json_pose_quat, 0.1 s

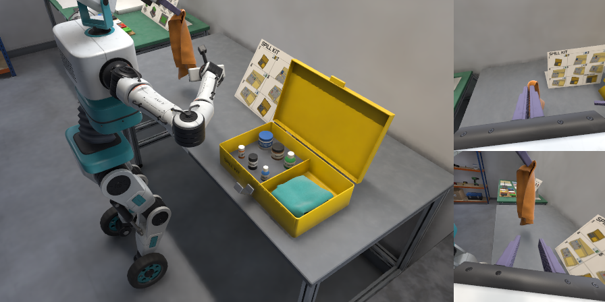R 396 -116 260, 30 83 -47, 94 -34 0, 49. L 438 135 423, 74 1 -67, 0 -100 0, 4. Base. Camera -256 -1285 994, 42 63 -65, 83 -56 -1
{"right": {"position": [0.396, -0.116, 0.260], "rotation": [0.297, -0.701, -0.492, -0.422], "gripper": 0.049}, "left": {"position": [0.438, 0.135, 0.423], "rotation": [0.003, -0.914, -0.001, -0.406], "gripper": 0.004}, "base": [0.000, 0.000, 0.000]}

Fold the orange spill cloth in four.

{"left": {"rotation": [0.003, -0.914, -0.001, -0.407], "gripper": 0.000}}
